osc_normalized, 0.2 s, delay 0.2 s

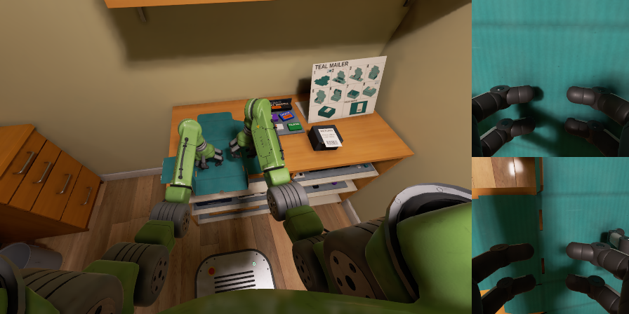R 546 -106 829, -1 18 -98, 1 98 18, 30, tips 18 -23 131, 18 23 131, -18 23 130, -18 -23 131. L 558 36 765, 0 -22 -98, 1 98 -22, 30, tips 19 23 130, 18 -23 130, -18 -23 131, -18 23 131. Base. Camera 100 -11 1472, 56 -8 -82, -15 -99 0

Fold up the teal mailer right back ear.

[0.225, -0.149, -0.097, 0.000, 0.000, 0.000, 0.53, 0.000, 0.000, 0.000, 0.000, 0.000, 0.000, 0.000, 0.000, 0.000, 0.000, 0.000, 0.000, 0.000, 0.000, 0.000, 0.000, 0.000, 0.000, 0.44, 0.000, 0.000, 0.000, 0.000, 0.000, 0.000, 0.000, 0.000, 0.000, 0.000, 0.000, 0.000, 0.000, 0.000, 0.000]
